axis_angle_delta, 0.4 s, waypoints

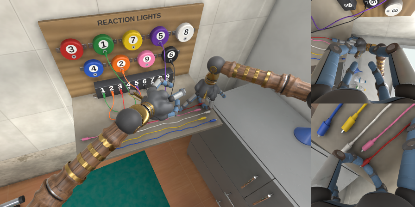R 720 -329 1, 0 0 -100, 100 3 0, 8, tips 0 -13 163, 144 0 160, 0 15 163, -145 0 158. L 650 -91 237, 51 -79 -34, 72 18 66, 54, tips 0 37 179, 37 0 179, 0 -37 179, -37 0 179. Base. Camera 169 184 821, 60 -24 -77, -33 -94 4

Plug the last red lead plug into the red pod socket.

right position: -0.1 0.0 -0.2; rotation: -0.69 0.71 -0.12 0.2; gripper: 0.0; thumb: 0.0 0.9 -0.7; index: -0.9 0.0 0.7; middle: 0.0 -1.3 -0.9; ring: 1.0 0.0 0.8
left position: 0.0 0.0 0.0; gripper: 5.4; thumb: 0.0 0.0 0.0; index: 0.0 0.0 0.0; ring: 0.0 0.0 0.0
base: 0.0 0.0 0.0
